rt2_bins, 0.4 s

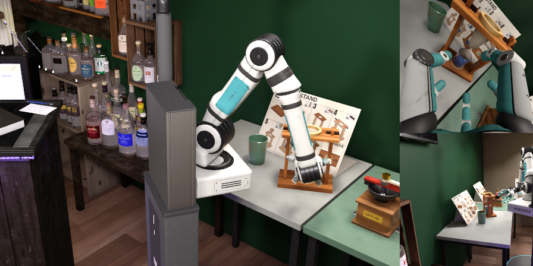R 412 -55 175, 47 78 -41, 76 -59 -28, 98, tips 0 -57 146, 54 -17 146, 33 46 146, -33 46 147, -54 -18 147. Base. Camera -513 -1512 1110, 29 85 -43, 95 -32 1

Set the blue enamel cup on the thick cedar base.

0 127 126 131 128 128 128 94 128 128 128 128 128 128 128 128 128 128 128 128 128 128 128 128 128 128
